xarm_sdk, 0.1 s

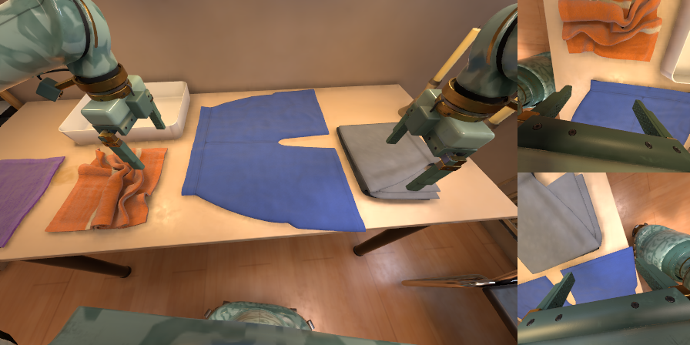R 469 -267 174, 0 1 -100, -100 0 0, 110. L 472 271 172, 0 -1 -100, 100 2 0, 110. Base. Head 5 55. Camera 211 6 463, 57 5 -82, 9 -100 0
right.set_servo_cartesian([468.9, -266.7, 174.1, -179.9, 0.8, -89.7])
right.set_gripper_position(850)
left.set_servo_cartesian([471.6, 271.2, 172.4, -179.8, 0.8, 91.4])
left.set_gripper_position(850)
base.move(0.0, 0.0, 0.0)
head.move(5.1, 55.1)

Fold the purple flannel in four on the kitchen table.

right.set_servo_cartesian([469.1, -266.3, 174.1, -179.9, 0.8, -89.7])
left.set_servo_cartesian([471.7, 271.8, 172.0, -179.8, 0.9, 91.4])
base.move(-5.3, 44.1, 0.6)
